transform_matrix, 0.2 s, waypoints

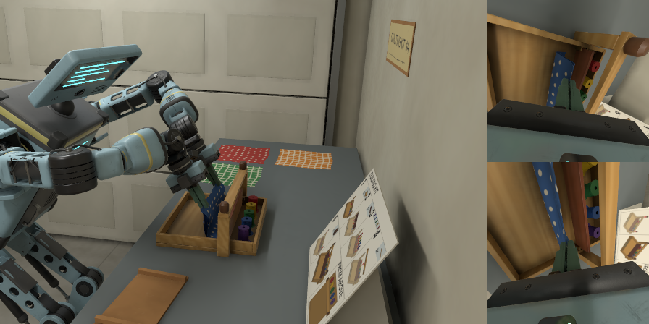R 625 -130 111, 50 0 -87, 87 0 50, 2. L 631 47 113, 51 1 -86, 86 0 51, 2. Base. Camera 872 -1341 662, -10 94 -32, 99 12 3
right matrix: -0.002 0.869 0.496 0.625 1.000 0.003 0.000 -0.130 -0.002 0.496 -0.869 0.111; gripper: 0.002
left matrix: -0.004 0.861 0.508 0.631 1.000 -0.002 0.013 0.047 0.012 0.508 -0.861 0.113; gripper: 0.002
base: 0.000 0.000 0.000

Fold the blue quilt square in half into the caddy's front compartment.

right matrix: -0.001 0.871 0.492 0.613 1.000 0.002 -0.001 -0.130 -0.002 0.492 -0.871 0.098
left matrix: -0.005 0.862 0.506 0.619 1.000 -0.002 0.013 0.046 0.013 0.506 -0.862 0.099
